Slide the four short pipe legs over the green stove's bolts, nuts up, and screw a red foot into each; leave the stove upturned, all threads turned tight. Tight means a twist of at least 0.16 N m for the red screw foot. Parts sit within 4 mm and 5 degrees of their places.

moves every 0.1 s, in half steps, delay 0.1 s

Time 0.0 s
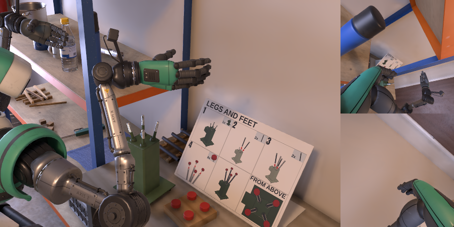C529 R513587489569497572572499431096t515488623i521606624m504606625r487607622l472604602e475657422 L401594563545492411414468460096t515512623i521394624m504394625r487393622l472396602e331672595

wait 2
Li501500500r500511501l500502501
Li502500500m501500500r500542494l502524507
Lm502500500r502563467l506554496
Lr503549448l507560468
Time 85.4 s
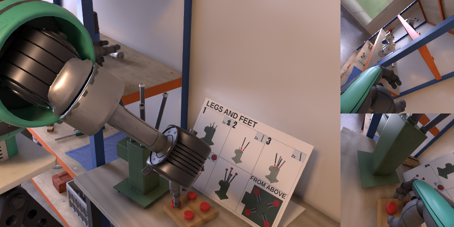C529 R505705489500600500494500600044t515517624i524576625m506576625r490540567l479539560e504602402 L460588509573504569568481429036t515479624i524427625m506427625r490460566l478461559e372625474

R500514500t500504500i500498500m500499500r500500499 L501542535477530519500
R503506499500502500500t501517496i499492498m500493498r500500498l500500498 L498544536477530519500
Rt500502500i500496500m500497500r499500500l500500499 L497546535478530517500e448490528
R500500500500502500500t500500501l500500501 L495548535477532514500
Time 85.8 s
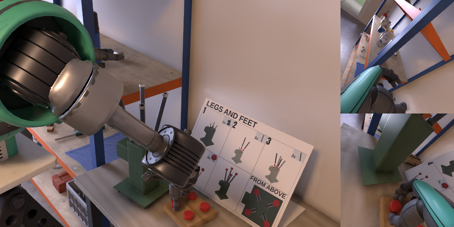C529 R506708489500600500494500600026t516528623i523569625m506570624r490540565l479539559e502603403 L461598516583524550555477419044t514483624i524424625m506424625r490460566l478461559e362624478

R499498502500502500500t500506499i500497499m500497499r500501500l500500501 L492552536477532514500
Rt502525492i499489497m500490496r500500497l500500498 L490556535478532513500
R500498500500502500500t504538483i498482494m499483493l501500497 L488558534478534511500
R500496500500502500500t505537483i497481494m499482493r500500497 L485562531477534508500e429466538
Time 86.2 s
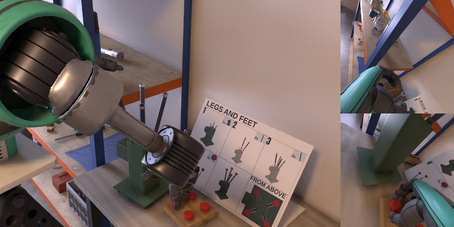C529 R506708489500600500495500600023t515529623i524567625m506568624r490540564l478539558e502603403 L460609522589537526538469413044t514483624i524424625m506424625r490460566l478461559e349620484

R500492500t505536483i497479493m499480492r500500497l501501497 L482564529478536506500
R500486500t504534485i497480493m500481493 L480566529481536505500
R500480500t503529488i498484495m501485494r500500497l500500498 L476568527482538501500
R500472500t503523492i498488497m501489496r500501497l500500498 L473572524483538500500
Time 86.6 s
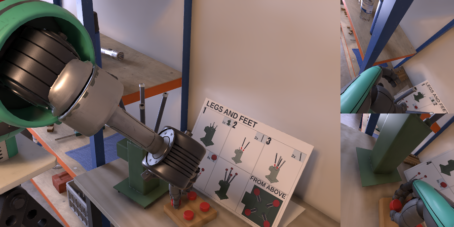C529 R505706489500600500496500600022t515529623i524566625m505567624r490540561l479540555e503603401 L457622527590543497517457411044t514483624i524424625m506424625r490460566l478461559e335611491

R500470500t502516495i498492498m500492497l500501498 L471572518484538496500e440428547
R501472498t501512497i499494498m500494498r500501497l500501498 L467570508487540495500
R500480500t501508498i499496499m500496499l500501498 L463564500490540494500
R500490500t500506498m500497499r500501498 L460554486491538494500
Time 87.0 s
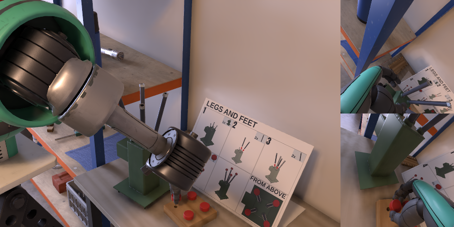C529 R506701489500600500496500600024t515528624i524567625m506568625r490541557l478541552e505601398 L451636529587538469492449415044t514483624i524424625m506424625r490460566l478461559e325596501

Rt501510498i499495499m500495499l500501499 L461542478494534493500
Rt501516496i499492498m500492498r500502499 L469526477498526495500
Rt502524492i498488496m500488495 L479514483499516497500
Rm500489496 L489506489498508499500
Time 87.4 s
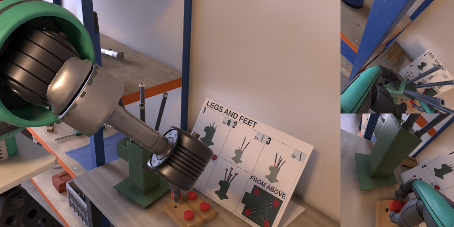C529 R506700489500600500496500600024t515528624i524567625m506568625r490542556l478542551e506601398 L445643525581533451473447420044t514483624i524424625m506424625r490460566l478461559e322586508

Rt502521493i498488497
R500498500i499489497 L498502499500502500500
Rt502519494i499490497
Rt502517495i499491498m500491497
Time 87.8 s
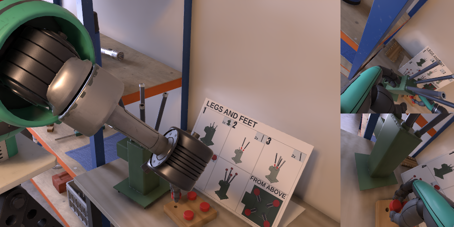C529 R506700489500600500496500600023t515529624i524566625m506568625r490543556l478542551e506601398 L444644523579533448470446421044t514483624i524424625m506424625r490460566l478461559e322583510

Rt502515496i498492498m500492497 L501498498
Rt501514496i498493498
Rt501513497m500493498
R500492500500502500500t501511497i499494498m500494498
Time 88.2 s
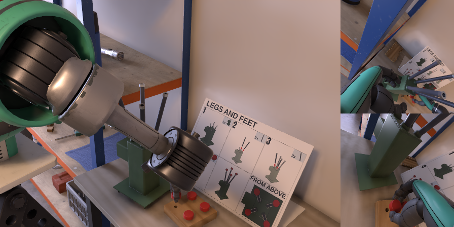C529 R506700489500600500496500600024t515528624i524566625m506567625r490543556l478542551e506601398 L444644523579533448470447421044t514483624i524424625m506424625r490460566l478461559e322583510

R499476502499506502500i499494499
R498452506499514504500t501512497
R497424512499522504500t501514496m500493498
R499402519498530506500i499493498
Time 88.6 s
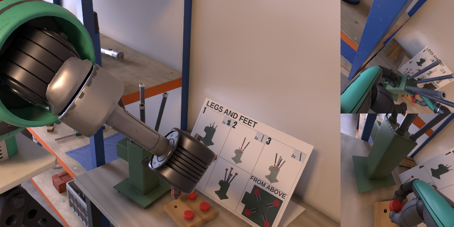C529 R505694490498600499503501600024t515528624i524566625m506567625r490543556l478542551e507600393 L444644523579533448470446421044t514483624i524424625m506424625r490460566l478461559e322583510

R498392525497536507500t501513497i499494498m500494498
R497388529494540509500t501512497e514484497
R495386533494540509500t501511497
R494384536496538509500t501512497
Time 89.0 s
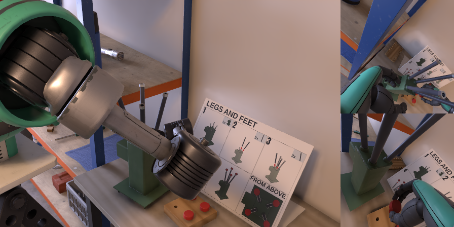C529 R505675494494600498524503597024t515528624i524566625m506568625r490543556l478542551e509599391 L444644523579533448470447421044t514483624i524424625m506424625r490460566l478461559e322583510

R493386538496536509500t501513497
R494386541494534509500t501514497m500493498
R494386543494532509500
R490386546494532510500e506472561
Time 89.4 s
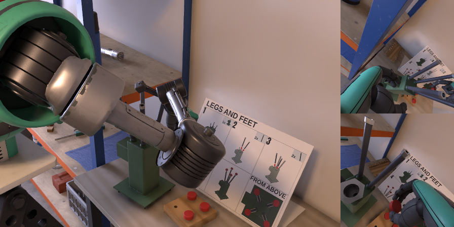C529 R504649502487599498550509586024t515528624i524566625m506568625r490543556l478542551e511595399 L444644523579533448470447421044t514483624i524424625m506424625r490460566l478461559e322583510

R490388546494530510500t501511497m500494498
R492390546494528509500t501509497i499496499m500495498
R492394546494526509500t501508498m500496499
R492410542497522507500t501508498
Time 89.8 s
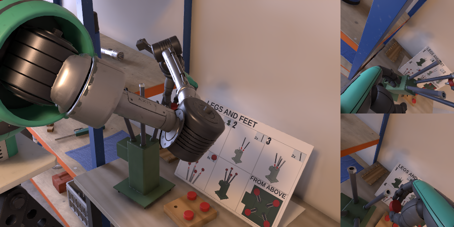C529 R502627511480598498566515573024t515527624i524567625m506568625r490543556l478542551e510589412 L444644523579533448470446421044t514483624i524424625m506424625r490460566l478461559e322583510

R488436534498518506500t501512497i499494499m500494498
R488468523497512503500t501514496m500493497
R493492512i499493498
R496502505t501513497
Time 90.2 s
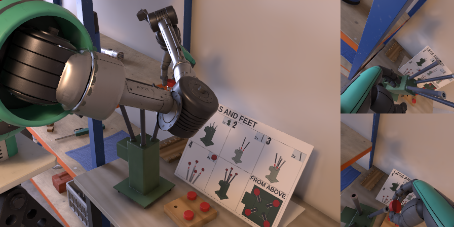C529 R500616518476597498574519565024t515528624i524566625m506567625r490543556l478542551e508585421 L444644523579533448470446421044t514483624i524424625m506424625r490460566l478461559e322583510

Ri499494498m500494498
hold
hold
R498506499
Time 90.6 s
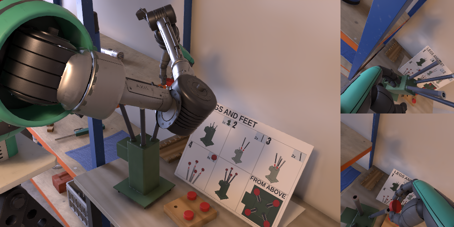C529 R500616518476597498574519565024t515528624i524566625m506567625r490543556l478542551e508585421 L444644523579533448470446421044t514483624i524424625m506424625r490460566l478461559e322583510

R497510497501500503500
R495514496
R495516496
R496516499
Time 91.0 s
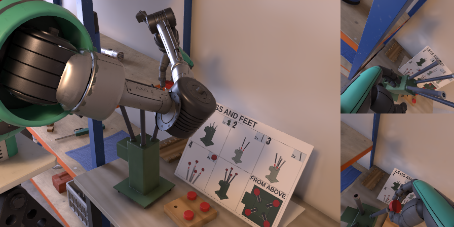C529 R499619517475597498573520565024t515528624i524566625m506567625r490543556l478542551e508587420 L444644523579533448470446421044t514483624i524424625m506424625r490460566l478461559e322583510

R496514499
R498510499
R498508499
hold
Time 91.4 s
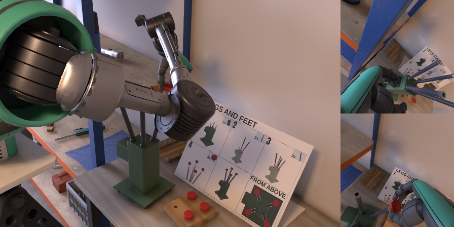C529 R498621517475597499573520565024t515528624i524566625m506567625r490543556l478542551e508588419 L444644523579533448470447421044t514483624i524424625m506424625r490460566l478461559e322583510

hold
Rt500507498i500497499m500497499
Rt500501500i500500501m500499500
Rt500499500i500501500m500501500
Rt500498500i500502500m500502500
Rt500498500i500502500m500502500
Rt500498500i500503500m500503500
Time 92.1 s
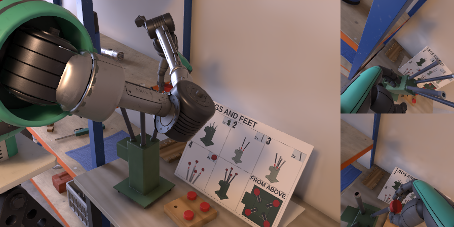C529 R498622517475597498573520565029t515525624i524569625m506570625r490543556l478542551e508588419 L444644523579533448470446421044t514483624i524424625m506424625r490460566l478461559e322583510

Rt500497500i500503500m500504500
Rt500496500m500502500r500499502l500499501
Rt500497500i500502500r500496503l500500503
Rr500499505l500499503
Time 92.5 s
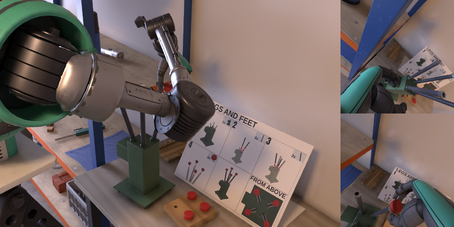C529 R498622517475597498573520565035t515522624i524571625m506573625r490542557l478541552e508588419 L444644523579533448470446421044t514483624i524424625m506424625r490460566l478461559e322583510

R500498500r500499504l501498506
Rm500500501r500501505
R502492501l500500503
R504482500r500500502l500500502
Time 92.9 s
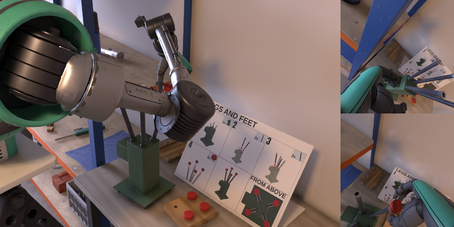C529 R498621517475597498573520565037t515521624i524572625m506573625r490541563l478540558e508588419 L444644523579533448470446421044t514483624i524424625m506424625r490460566l478461559e322583510

R512468498i500501500m500501500r500500502
R519456495501498498500e515476500
R528464490501494496500t500496500i500504500m500504500r500499502
R535490482502488494500
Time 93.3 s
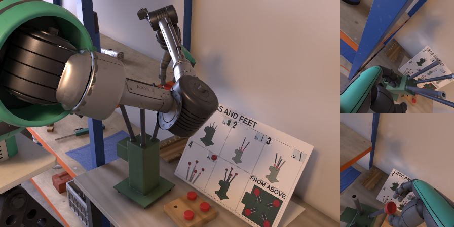C529 R502614517477597499573518566039t515520624i524574625m506574626r490541566l478539559e510584419 L444644523579533448470446421044t514483624i524424625m506424625r490460566l478461559e322583510

R538532476502484494500
R536572469502482494500t500499500
R532598470501480492500
R525608469502480490500
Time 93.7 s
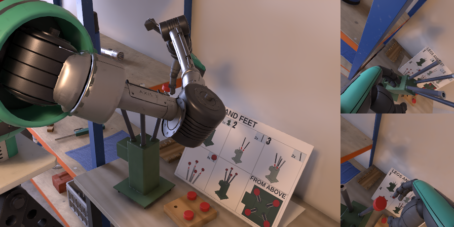C529 R509626511481598497565515575044t515517624i524577625m506577626r490540566l478539559e512588410 L444644523579533448470446421044t514483624i524424625m506424625r490460566l478461559e322583510

R521610474504480491500
R519612475503480493500e496526457
R517612474503480493500e493522465
R517612474504480491500e490524470
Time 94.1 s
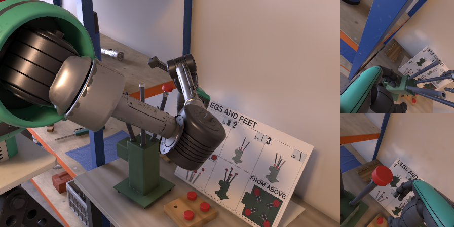C529 R513648506487599496554510584044t515517624i524577625m506577626r490540566l478539559e511594402 L444644523579533448470447421044t514483624i524424625m506424625r490460566l478461559e322583510

R515612478506480491500e486526477
R515614478504482491500e484526485
R513612479504482491500
R510614480504480491500
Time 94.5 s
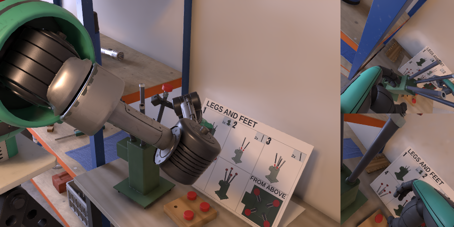C529 R516671501493600497543505590044t515517624i524577625m506577626r490540566l478539559e508599398 L444644523579533448470447421044t514483624i524424625m506424625r490460566l478461559e322583510

R509610484505480493500
R507606488503482493500
R506588491503486493500
R502564494502490494500
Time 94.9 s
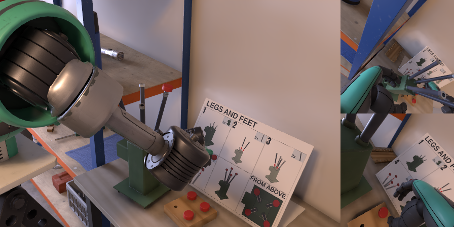C529 R518690499498600499532502595044t515517624i524577625m506577626r490540566l478539559e504603400 L444644523579533448470447421044t514483624i524424625m506424625r490460566l478461559e322583510

R501536496503494497500
hold
hold
R499498502500500500500
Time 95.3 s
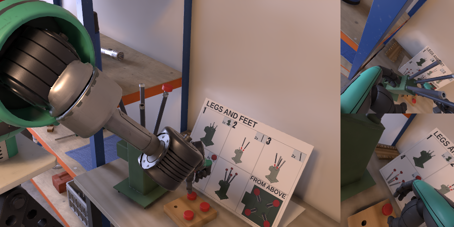C529 R518697498500600500528500596044t515517624i524577625m506577626r490540566l478539559e501605403 L444644523579533448470446421044t514483624i524424625m506424625r490460566l478461559e322583510

hold
hold
R500508500
R499518502
R499532502
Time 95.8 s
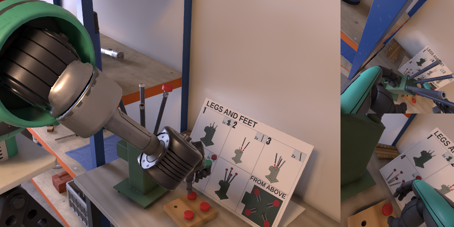C529 R518698498500600500528500596044t515517624i524577625m506577626r490540566l478539559e501605404 L444644523579533448470446421044t514483624i524424625m506424625r490460566l478461559e322583510

R501538503
R502540501
R502534501t500503500i500497500m500497500
R500526500t500509500i500492500m500494500
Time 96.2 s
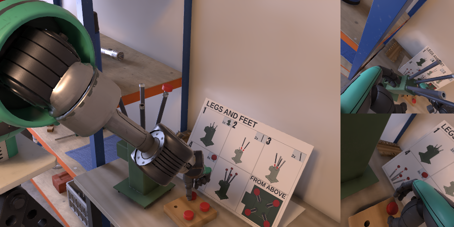C529 R518706499500600500528500596043t515518624i524576625m506576626r490540566l478539559e496607410 L444644523579533448470446421044t514483624i524424625m506424625r490460566l478461559e322583510

R500516500t500505500i500490500
Rt500504500i500495500m500494500
R500502500500502500500t500504500i500497500m500495500
hold
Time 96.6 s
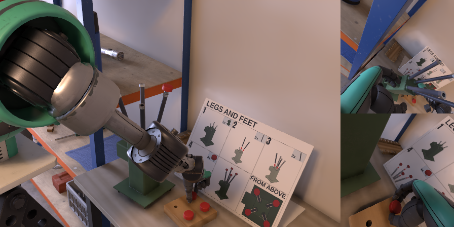C529 R518708499500600500528500596028t515524624i524567625m506568626r490540566l478539559e495607412 L444644523579533448470446421044t514483624i524424625m506424625r490460566l478461559e322583510

R500500500500504500500t500504499i499497500m500497499
Rt501514496i499492498m500492497r500500498l501500498
Rt502524492i498488496m500488495r500500497
R500496500500502500500t502522493r500500497l501500497
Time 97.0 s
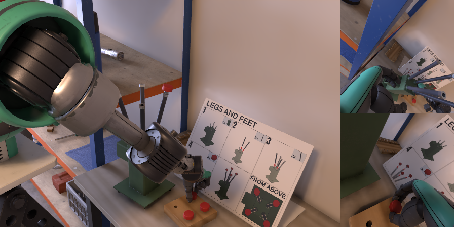C529 R518708499500600500530500595024t515527624i524565625m506567625r490540565l479539558e494607412 L444644523579533448470446421044t514483624i524424625m506424625r490460566l478461559e322583510

R500492500t502521494m500488496r500500497
R501486498t502519494i499490497m500489496r500500497l500500498
R500480500t502518495i499491498m499490497r500500497l500500498
R500474500t502515496i499493498m499492497r500500497l500501498
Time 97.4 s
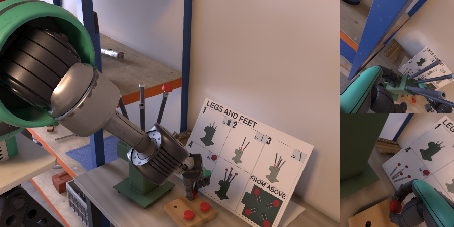C529 R519706499500600500531500595023t515527624i524565625m506566625r491540561l479540555e496607410 L444644523579533448470446421044t514483624i524424625m506424625r490460566l478461559e322583510

R498470499t502513497i499494499m500493498r500500497l500501498
R501472498t501510498i499495499m500494498l500501498
R500480500t501509498m500495498r499501498l500501498e515490491
R500490500t500507498i499496499m500496498
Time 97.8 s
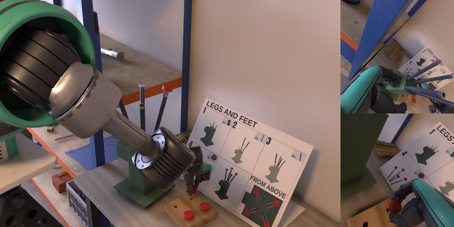C529 R519701499500600500531500595024t515526624i524565625m506566625r490540558l479541552e499606406 L444644523579533448470447421044t514483624i524424625m506424625r490460566l478461559e322583510

Rt500506499i499497499m500497499r500502499
R500498500t500505499r500502500
Rt501510498i499496499m500495499
R500498500t501512497i499495499m500494498r499501499
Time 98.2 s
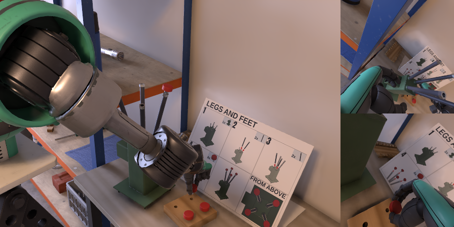C529 R518700499500600500531500595025t515525624i524565625m506567625r490542557l478541552e499606406 L444644523579533448470446421044t514483624i524424625m506424625r490460566l478461559e322583510

R501492503t501513497
R503478510t501511498
R507454520498498499500t501510498m500495498
R511430532t501509498i500496499
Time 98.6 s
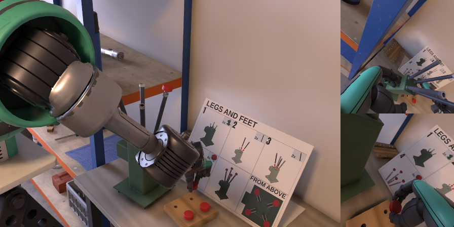C529 R519698500500600500531500595024t515526624i524565625m506566625r489542556l478541551e500605406 L444644523579533448470446421044t514483624i524424625m506424625r490460566l478461559e322583510

R511408543497494501500t501507498m500496499
R507396552495490502500t500506499i500497499m500497499
R501392556493486501500i499498499r500500501
R493392560490482503500t501507499i499497499m500496499l500500501
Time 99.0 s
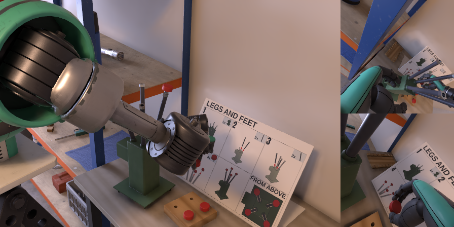C529 R521677510500600497525503597025t515525624i524565625m506567625r489542557l478541551e506597410 L444644523579533448470447421044t514483624i524424625m506424625r490460566l478461559e322583510

R485394559488480504500t501508498
R478394560488478504500r500500499l501500500
R470398559488478504500l500500499
R465398559487478501500t501509498i499496499m500495498r500501499e489446571
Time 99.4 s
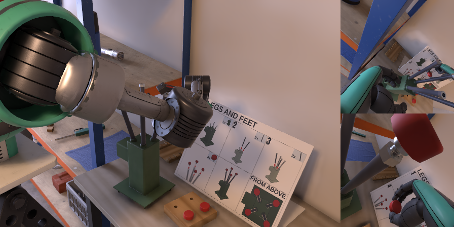C529 R517656522498599488510512599025t515526624i524565625m506567626r490542557l478541552e506588421 L444644523579533448470446421044t514483624i524424625m506424625r490460566l478461559e322583510

R459400559488480502500t501511498i499495499m500494498e482444572
R453402559489484500500i499494499e475444572
R445406556489486500500t501512497
R438410553492488499500t501510498i499495499r500500499
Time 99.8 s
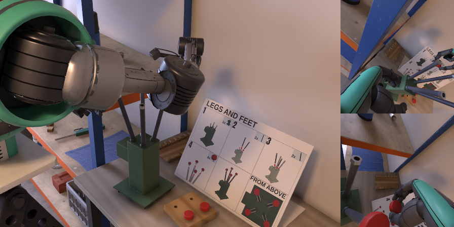C529 R509639532500598481499519598024t515526624i524565625m506566625r490543556l478541551e503580432 L444644523579533448470446421044t514483624i524424625m506424625r490460566l478461559e322583510

R432412546494490500500t500508498i500496499m500496498
R424416538494492500500t500505499i500497499m500497499r500499500l501500500
R417424525496494500500t500504499i500498499r500499502l501500501
R411438507t500504499m500498499l501499502
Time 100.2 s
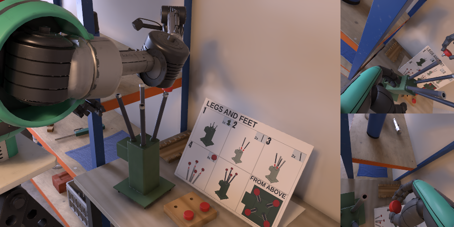C529 R493620541502597476492524597025t515525624i524565625m506567625r490542557l478541551e494569445 L444644523579533448470446421044t514483624i524424625m506424625r490460566l478461559e322583510

R418462490t501506499m500497499r500500502
R432488475t501509498i499496499m500496499e518502488
R455508473t501514497i499494499m500493498r500500499l500501500e518510483
R478514480r500501498l500501499
